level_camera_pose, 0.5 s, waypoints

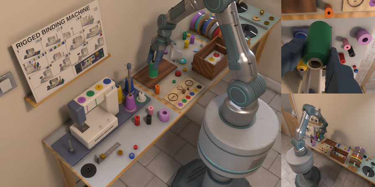R 78 1119 1221, -21 94 -27, 50 -13 -85, 40. Base. Camera 1341, 0 74 68, 100 0 0
R520780555479594473550487415040 B500500500

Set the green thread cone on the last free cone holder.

R505792538483594469574491434032
